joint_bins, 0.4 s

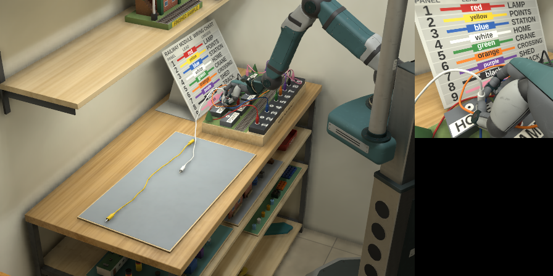R joints -21 51 110 -38 56, 634 261 906, 27 64 -72, 94 -35 4, 1, tips 17 34 107, 18 56 108, 7 44 65. Torso joints 697. Base. Camera -1200 1541 2102, 71 -47 -52, -55 -84 0

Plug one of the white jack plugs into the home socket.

125 130 122 132 128 0 128 128 128 128 128 128 128 128 128 128 128 128 128
